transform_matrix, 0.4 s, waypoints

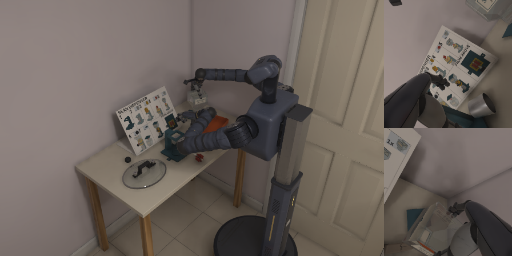R 694 -281 223, -10 -18 -98, 89 -47 -1, 85, tips 15 -3 124, 24 96 125, 6 97 125, -10 42 56, -22 42 51. L 587 -5 158, 37 33 -87, -93 13 -34, 86, tips 15 3 125, 24 -97 126, 7 -97 126, -10 -40 66, -21 -39 60. Base. Camera -615 1427 1441, 51 -64 -57, -78 -62 0
right matrix: 0.454 0.885 -0.102 0.694 0.867 -0.465 -0.179 -0.281 -0.206 -0.007 -0.978 0.223; gripper: 0.085; thumb: 0.015 -0.003 0.124; index: 0.024 0.096 0.125; middle: 0.006 0.097 0.125; ring: -0.010 0.042 0.056; little: -0.022 0.042 0.051
left matrix: 0.000 -0.930 0.368 0.587 -0.935 0.130 0.329 -0.005 -0.354 -0.344 -0.870 0.158; gripper: 0.086; thumb: 0.015 0.003 0.125; index: 0.024 -0.097 0.126; middle: 0.007 -0.097 0.126; ring: -0.010 -0.040 0.066; little: -0.021 -0.039 0.060
base: 0.000 0.000 0.000

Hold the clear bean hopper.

right matrix: 0.454 0.885 -0.102 0.693 0.867 -0.465 -0.179 -0.281 -0.206 -0.007 -0.979 0.224; gripper: 0.070; thumb: 0.016 0.022 0.125; index: 0.023 0.083 0.127; middle: 0.006 0.084 0.125; ring: -0.011 0.042 0.057
left matrix: -0.085 -0.904 0.419 0.598 -0.811 0.307 0.498 -0.043 -0.579 -0.297 -0.760 0.087; gripper: 0.085
